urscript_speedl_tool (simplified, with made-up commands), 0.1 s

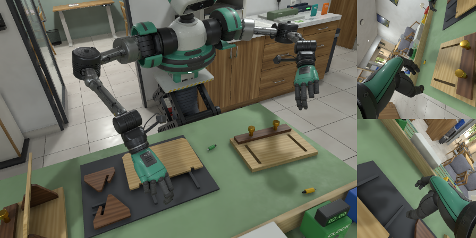R -106 571 494, -6 100 0, 63 4 -78, 78, tips 15 1 125, 24 93 125, 7 93 125, -10 41 66, -21 39 59. L 421 489 782, 16 93 -35, 50 23 84, 40, tips 15 -19 125, 24 -74 126, 7 -74 125, -10 -40 66, -22 -39 59. Base. Camera 665, -4 55 83, 100 8 0

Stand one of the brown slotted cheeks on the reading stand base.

right: speedl(in_tool([-0.179, -0.023, -0.003, 0.25, 0.19, 0.58]), a=5)
right: rq_move(50)
right: set_thumb([0.000, 0.000, 0.000])
right: set_index([0.000, 0.000, 0.000])
right: set_middle([0.000, 0.000, 0.000])
right: set_ring([0.000, 0.000, 0.000])
right: set_little([0.000, 0.000, 0.000])
left: speedl(in_tool([-0.037, -0.011, -0.012, 0.27, -0.09, -0.67]), a=5)
left: rq_move(149)
left: set_thumb([0.000, 0.000, 0.000])
left: set_index([0.000, 0.000, 0.000])
left: set_middle([0.000, 0.000, 0.000])
left: set_ring([0.000, 0.000, 0.000])
left: set_little([0.000, 0.000, 0.000])
set_base([0.000, 0.000, 0.00])
